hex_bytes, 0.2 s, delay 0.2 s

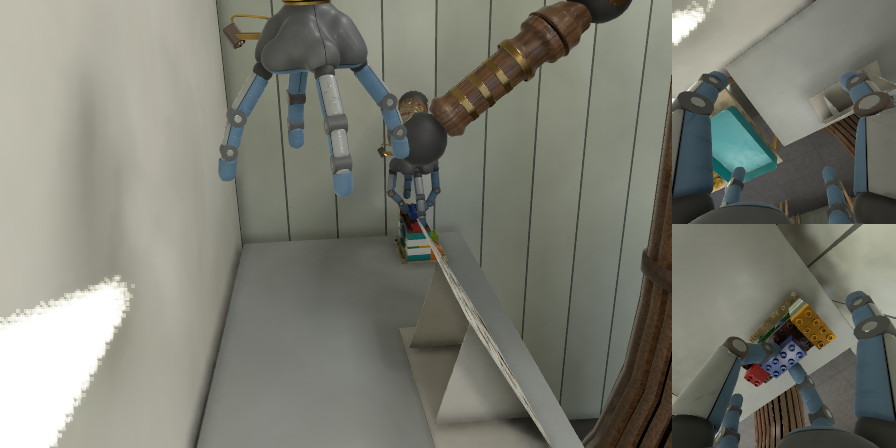R 189 638 1715, 0 100 0, 100 0 7, 25, tips 0 -22 178, 117 0 177, 0 22 178, -116 0 177. L -34 218 784, 0 100 0, -29 0 96, 195, tips 0 110 179, 110 0 179, 0 -110 179, -110 0 179. Camera 769, -2 37 93, 100 5 0

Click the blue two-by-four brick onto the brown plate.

7EF80382A800800800F20800800800800800800800800800800800800800800800800800800000800800800800800800800800800800800800
